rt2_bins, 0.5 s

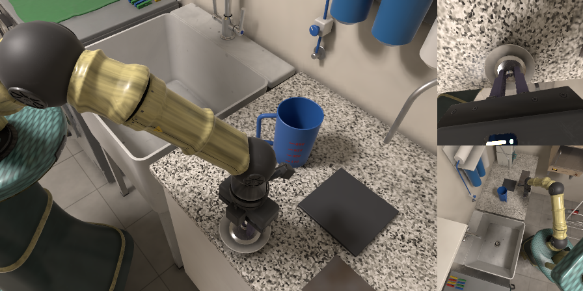R 631 -93 351, 0 0 -100, 77 -63 0, 19. Camera 611 -413 1005, -7 63 -78, 100 9 -1

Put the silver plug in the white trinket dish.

0 128 128 119 128 128 128 255
